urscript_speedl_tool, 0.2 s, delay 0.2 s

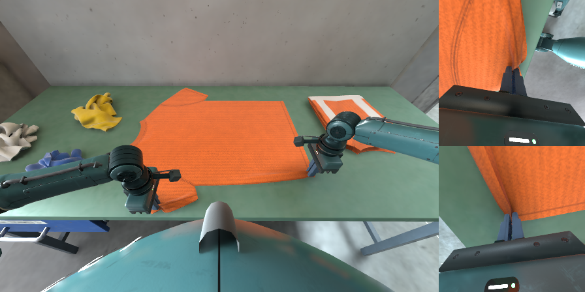R 316 497 329, 0 100 0, 1 0 100, 4. L -192 497 213, 0 100 1, -1 1 -100, 4. Base. Head 0 48. Camera 1312, 0 74 67, 100 0 0

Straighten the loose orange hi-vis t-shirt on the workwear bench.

speedl(in_tool([-0.004, -0.015, -0.019, 0.00, 0.00, 0.00]), a=5) # right
rq_move(255) # right
speedl(in_tool([-0.004, 0.014, -0.016, -0.07, 0.01, 0.00]), a=5) # left
rq_move(254) # left
set_base([0.000, 0.000, 0.00])
set_head([0.00, 0.00])
